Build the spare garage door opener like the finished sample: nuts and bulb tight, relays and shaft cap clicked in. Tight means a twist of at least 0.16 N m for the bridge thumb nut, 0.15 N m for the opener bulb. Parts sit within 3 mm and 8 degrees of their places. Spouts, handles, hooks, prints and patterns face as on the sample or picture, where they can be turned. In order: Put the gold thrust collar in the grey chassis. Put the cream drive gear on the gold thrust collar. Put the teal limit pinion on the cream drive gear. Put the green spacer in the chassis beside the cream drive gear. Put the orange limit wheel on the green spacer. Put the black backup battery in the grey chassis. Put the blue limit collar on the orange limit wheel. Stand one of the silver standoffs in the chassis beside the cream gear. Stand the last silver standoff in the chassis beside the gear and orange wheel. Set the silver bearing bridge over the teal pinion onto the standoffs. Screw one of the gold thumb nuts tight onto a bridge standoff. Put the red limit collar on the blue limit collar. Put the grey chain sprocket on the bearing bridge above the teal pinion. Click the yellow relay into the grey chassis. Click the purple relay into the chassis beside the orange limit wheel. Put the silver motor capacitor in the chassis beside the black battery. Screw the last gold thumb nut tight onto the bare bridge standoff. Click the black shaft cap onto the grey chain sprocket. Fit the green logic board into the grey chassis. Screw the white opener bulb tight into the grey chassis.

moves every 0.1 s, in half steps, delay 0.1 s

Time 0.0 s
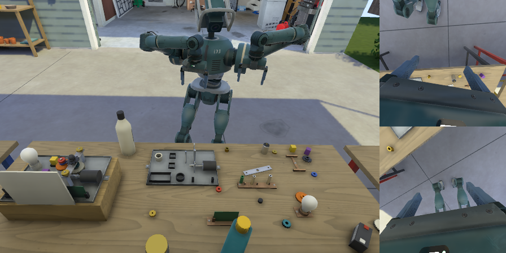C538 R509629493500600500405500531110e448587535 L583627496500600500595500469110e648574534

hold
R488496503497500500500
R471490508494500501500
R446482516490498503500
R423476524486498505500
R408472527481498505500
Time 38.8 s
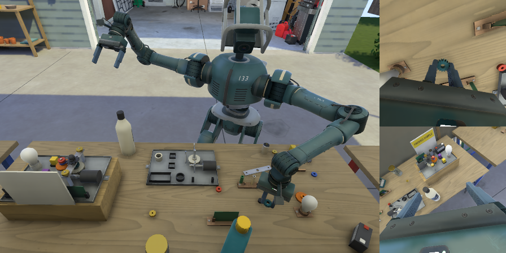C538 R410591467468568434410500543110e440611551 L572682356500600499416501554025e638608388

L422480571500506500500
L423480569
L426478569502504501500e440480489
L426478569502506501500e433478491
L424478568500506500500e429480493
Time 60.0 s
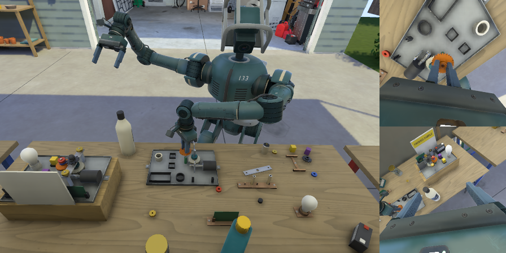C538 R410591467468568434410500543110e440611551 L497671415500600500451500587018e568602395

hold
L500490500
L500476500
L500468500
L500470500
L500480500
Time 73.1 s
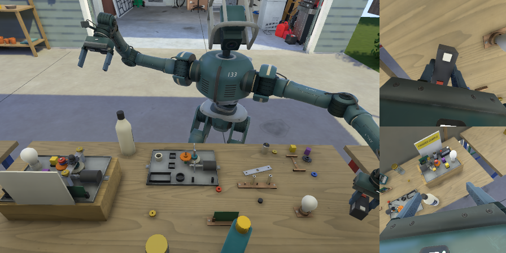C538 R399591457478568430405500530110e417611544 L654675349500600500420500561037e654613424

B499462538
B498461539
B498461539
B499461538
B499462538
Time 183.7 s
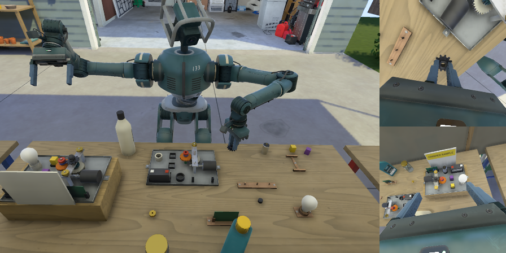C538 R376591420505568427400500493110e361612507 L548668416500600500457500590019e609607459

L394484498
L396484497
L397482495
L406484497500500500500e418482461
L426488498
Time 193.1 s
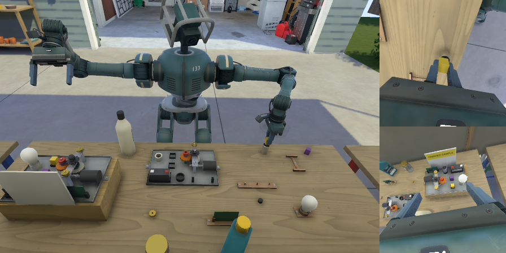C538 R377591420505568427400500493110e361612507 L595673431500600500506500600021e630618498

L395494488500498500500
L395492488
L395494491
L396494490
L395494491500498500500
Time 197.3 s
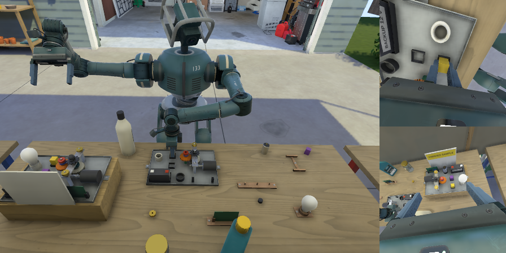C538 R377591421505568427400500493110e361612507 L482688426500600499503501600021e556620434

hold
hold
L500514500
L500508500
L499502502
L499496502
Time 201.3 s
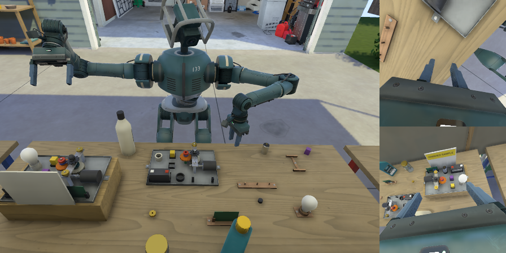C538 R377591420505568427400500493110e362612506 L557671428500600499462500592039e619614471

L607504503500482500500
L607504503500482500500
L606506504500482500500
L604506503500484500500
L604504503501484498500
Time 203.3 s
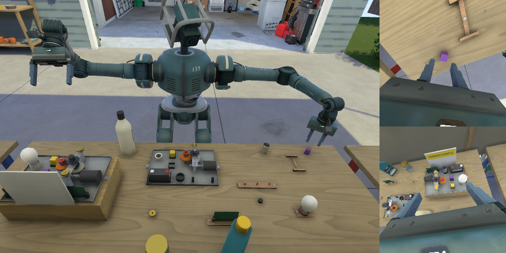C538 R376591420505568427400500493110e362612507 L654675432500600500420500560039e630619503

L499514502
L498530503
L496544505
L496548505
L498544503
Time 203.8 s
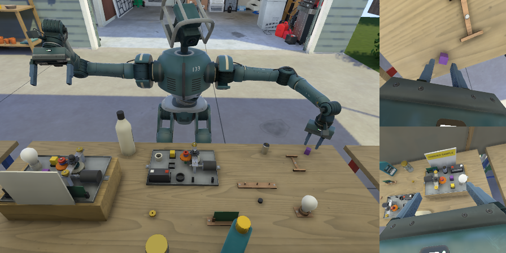C538 R377591420505568427400500493110e362612507 L654682433500600500420500560039e630619504

L498534499
L498528499
L500522500
L500514500
hold
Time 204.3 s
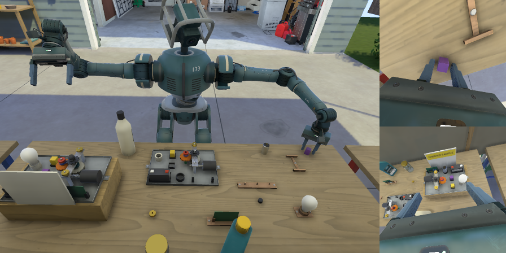C538 R377591420505568427400500493110e362612507 L653690433500600500420500560039e630620503

L500500500
L500498500500502500474
hold
L500500500
hold
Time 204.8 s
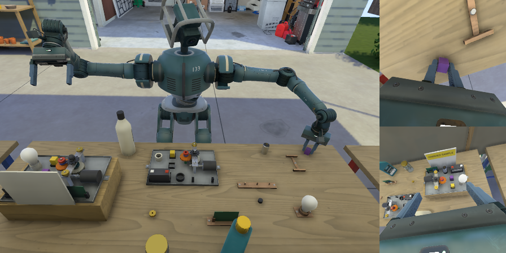C538 R377591420505568427400500493110e362612507 L653690433500600500421500561023e630620503

hold
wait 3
L500480500
L497456500
L483432499500498500500
L461424498500496500500
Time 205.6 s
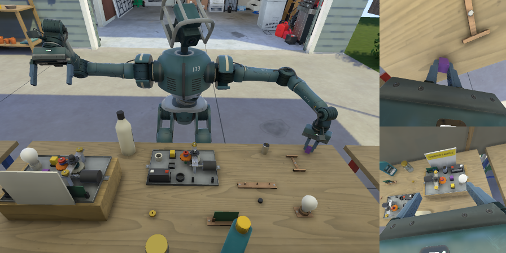C538 R377591420505568427400500493110e362612507 L653686433500600500421500561021e630619504

L429444493500492500500
L403472490502490501500
L390488488502488501500
L389492486502488501500
L389494486500488500500
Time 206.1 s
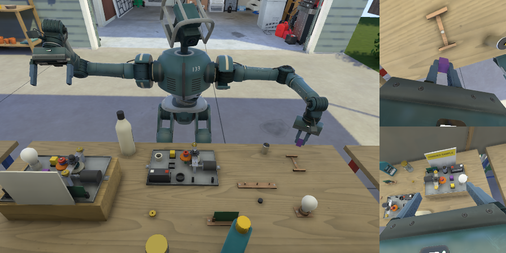C538 R376591420505568427400500493110e362612507 L634674430500600500416500555021e630618506

L390494488500488500500
L391494486502490501500
L390492485502490501500
Re501500498 L389494486502488501500e491496447
L390492488500488500500
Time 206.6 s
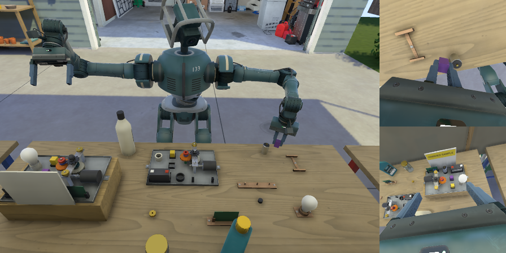C538 R377591420505568427400500493110e362612507 L604672426500600500411500546021e629619497

L391490486500488500500
L391492486500488500500
L391494486500488500500
L391494486500488500500
L390492485499488502500e455492421
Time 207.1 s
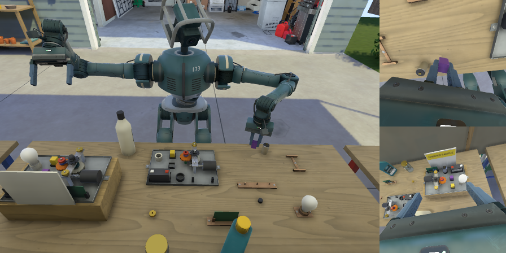C538 R377591420505568427400500493110e362612506 L575670422501600500407501536021e624618479

L391492486499488502500e449490422
L391492486500488500500e439488419
L391494486500488500500e434492423
L391490483500488500500e428494426
L393492484500488500500
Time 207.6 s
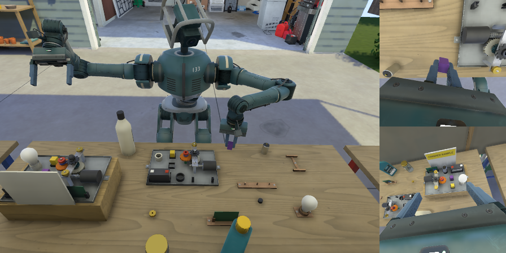C538 R376592420505568427400500493110e362613506 L545668418501600500403501525021e609616458

L390494485499488502500
L389494486499488502500
L391492486499488502500
L390492485500488500500
L390492485500490500500
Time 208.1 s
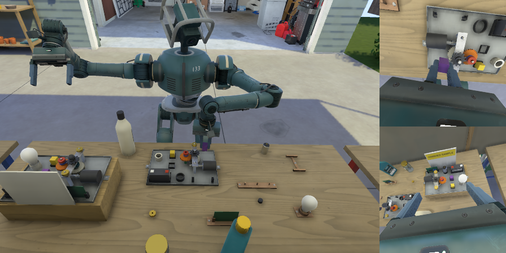C538 R377591420505568427400500493110e362612506 L516666415500600500401500514021e586615441

L390492485499490502500
L393498484499488502500
L399510487499488502500
L425542489
L458570492499496502500
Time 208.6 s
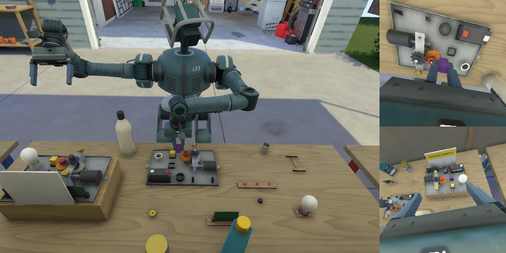C538 R377591420505568427400500493110e362612506 L487666411500600500400500504021e558614434

L485572496
L496554499
L500528500
hold
hold
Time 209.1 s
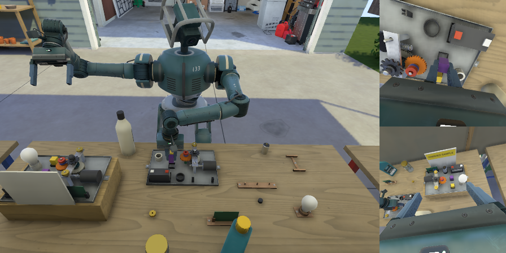C538 R377591420505568427400500493110e362612506 L481680410500600500400500502021e553622434

hold
hold
L502516501
L500530503
L500534503
L499526502
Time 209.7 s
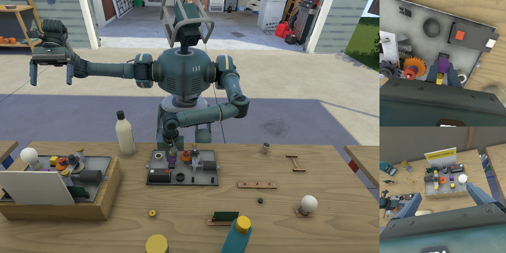C538 R377591420505568427400500493110e362612506 L481683410500600500400500502021e553623434

L500518500
L500514500
hold
hold
hold
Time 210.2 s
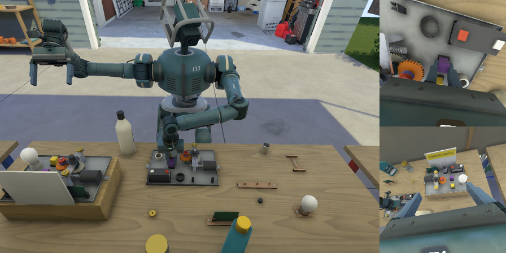C538 R377591420505568427400500493110e362612506 L481687410500600499400500502021e553625434

L500492500
L500478500
L500468500
L500468500
L500480500
hold
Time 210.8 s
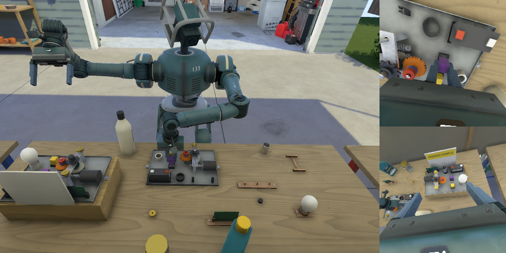C538 R376591420505568427400500493110e362612506 L481682410500600500400500502021e553623434

hold
L500514500
L500526500
L500528500
L500522500
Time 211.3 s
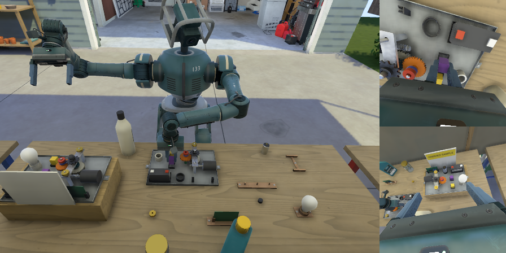C538 R377591420505568427400500493110e362612506 L481684410500600500400500502021e553624434

L500516500
L500512500
L500508500
hold
hold
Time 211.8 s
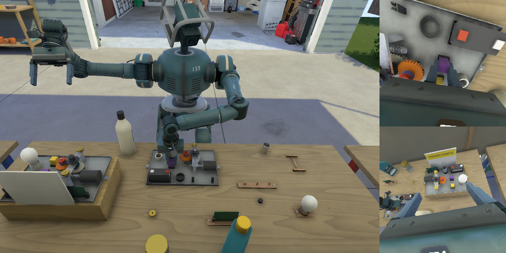C538 R377591420505568427400500493110e362612506 L481687410500600499400500502021e553625434

L500510500
L500516500
L500520500
L501522498
L500526497
L500530497
hold
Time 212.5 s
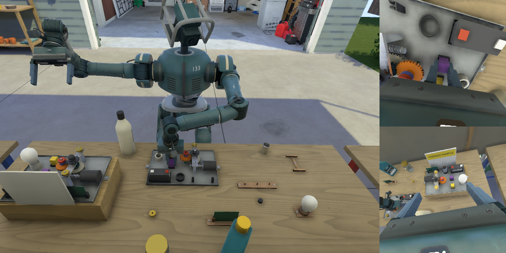C538 R377591421505568427400500493110e362612507 L481688411500600499400500502021e552626434

hold
L501532498
L500536497
L500538497
L500530497
hold
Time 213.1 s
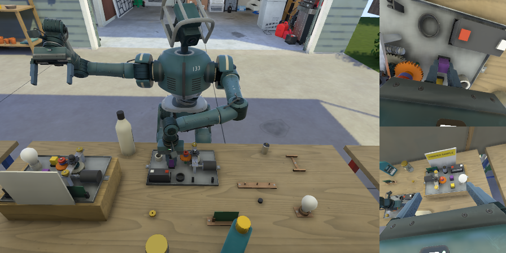C538 R377591421505568427400500493110e362612507 L481689411500600499400500502021e552627434

hold
L500522497
L500512497
L500504497
L500498497
L500496497
hold
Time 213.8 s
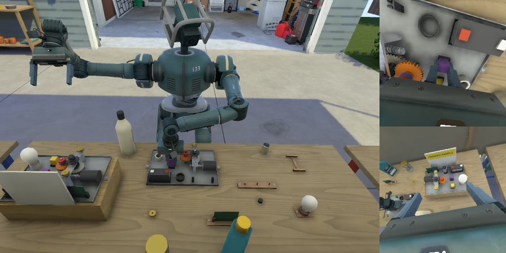C538 R376591420505568427400500493110e362612506 L481689411500600499400500502021e553626434

hold
L500500500
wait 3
L500500500500500500510
L501498498500500500509
L500496497
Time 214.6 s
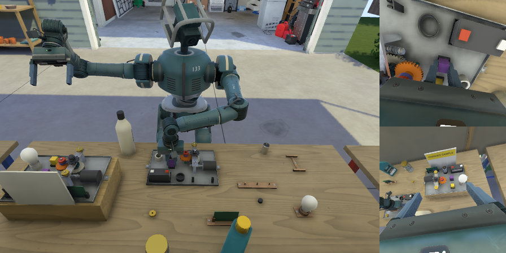C538 R377591420505568427400500493110e362612506 L481689411500600500400500502027e553626434

hold
hold
hold
L500480500
L502456501
L503428500
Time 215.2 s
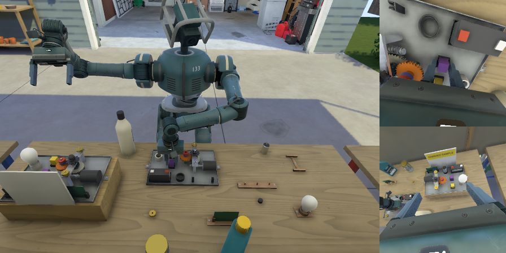C538 R377591420505568427400500493110e362612506 L481687410500600500400500502030e553625434

L509412502500500500516
L538420510
L572444516
L598472518
L606490520
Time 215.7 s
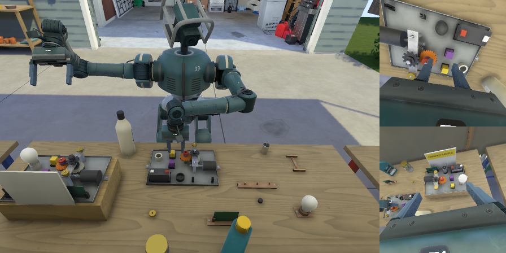C538 R376591420505568427400500493110e361612506 L489669412500600499400500502046e561616434

L610502522
L608504524
L608502524
L608502521
L608502521
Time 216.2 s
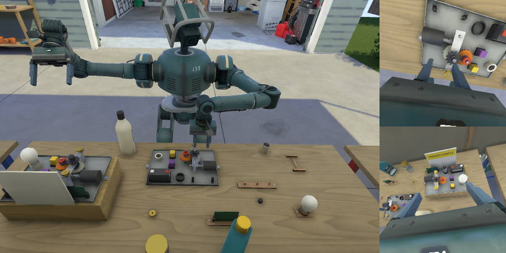C538 R377591420505568427400500493110e362612506 L517667418499600499400499502046e589616443

L608502521
L607500523
L607500523
L607500523
L608502521
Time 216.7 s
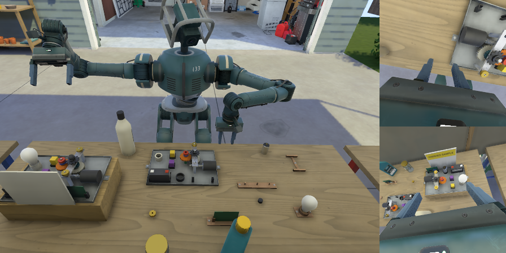C538 R377591420505568427400500493110e362612506 L546667423499600499400499502046e612618461

L606502520
L606500520
L606500520
L606502520
L604502520
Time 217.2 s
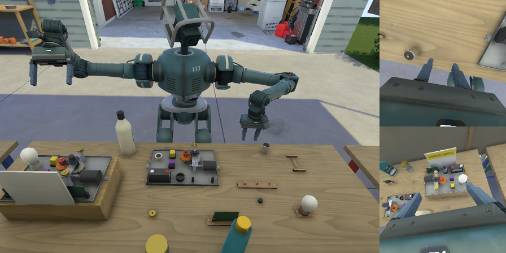C538 R376591420505568427400500493110e362612506 L575667429500600500400500502046e626618485

L595500518
L574500515500500500500
L549500508
L525500504
hold
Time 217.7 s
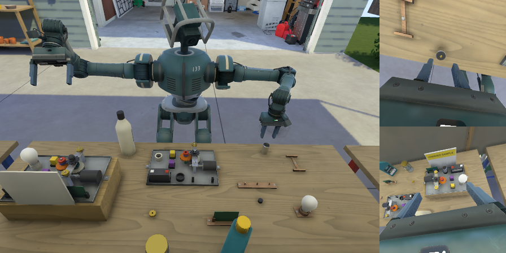C538 R377591420505568427400500493110e362612506 L597668434500600500400500502046e630618502

L500500500
hold
hold
hold
L498518499
L498536496
